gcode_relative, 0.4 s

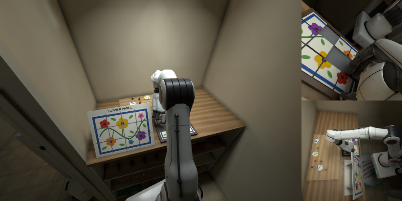R 506 -157 907, 2 13 -99, -99 17 0, 46, tips 21 33 177, 33 100 178, 9 100 178, -14 57 94, -30 55 85. Base. Camera 21 122 1517, 72 -30 -62, -39 -92 0

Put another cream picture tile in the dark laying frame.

G91 G1 X26.2 Y-2.3 Z28.8 A-0.5 B-0.1 C10.3 S46.3
